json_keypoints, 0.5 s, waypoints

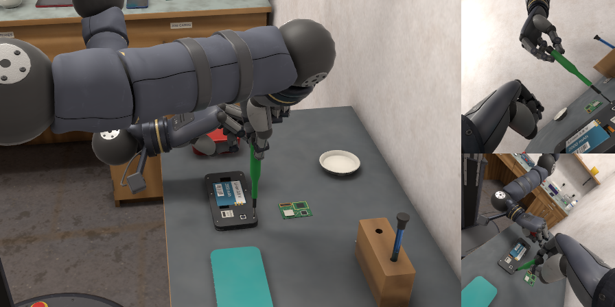R 495 -150 1023, 1 5 -100, -35 94 5, 2, tips 17 35 124, 17 59 125, 6 45 63, -10 43 56, -22 42 50. L 484 -37 959, 84 25 -49, -51 3 -86, 0, tips 21 -44 80, 18 -48 125, 6 -43 74, -10 -40 67, -22 -39 60. Base. Camera 509 -868 1489, -6 83 -56, 100 7 -1
{"right": {"points": [493.8, -156.1, 1142.5, 498.9, -160.1, 1022.1, 491.2, -139.5, 1023.1], "thumb": [16.6, 34.9, 123.9], "index": [16.7, 58.7, 124.9], "middle": [6.4, 45.1, 63.0], "ring": [-10.3, 43.0, 55.9], "little": [-22.1, 42.1, 50.4]}, "left": {"points": [383.9, -67.0, 1017.6, 479.3, -37.2, 950.4, 489.5, -37.7, 967.6], "thumb": [20.9, -44.3, 80.4], "index": [17.6, -47.9, 124.6], "middle": [6.0, -43.4, 74.3], "ring": [-10.1, -39.8, 66.6], "little": [-22.3, -38.7, 59.9]}, "base": [0.0, 0.0, 0.000]}

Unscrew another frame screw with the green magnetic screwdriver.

{"right": {"points": [496.4, -153.9, 1139.3, 502.7, -154.0, 1019.1, 486.6, -142.2, 1019.9], "thumb": [19.6, 61.0, 112.8], "index": [20.5, 33.2, 112.8], "middle": [6.3, 45.1, 63.0], "ring": [-10.6, 42.4, 55.6], "little": [-21.7, 42.2, 50.4]}, "left": {"points": [384.8, -66.8, 1017.3, 480.1, -37.0, 949.9, 490.3, -37.6, 967.1], "thumb": [21.0, -44.0, 79.8], "index": [17.2, -47.6, 124.3], "middle": [6.0, -43.2, 74.8], "ring": [-10.1, -39.9, 66.5], "little": [-22.1, -38.9, 60.0]}, "base": [0.2, 0.0, 0.000]}
